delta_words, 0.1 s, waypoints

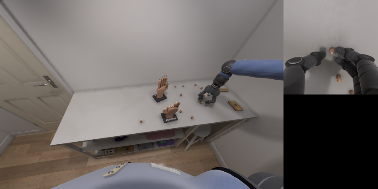R 584 704 549, 0 100 0, -64 0 77, 22, tips 0 -23 177, 15 21 178, -15 22 178. Base. Camera 1608, 0 75 67, 100 1 0

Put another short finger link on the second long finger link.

R down 16 tipaway 0 open 1t500500500i500500500m500500500 B500500500
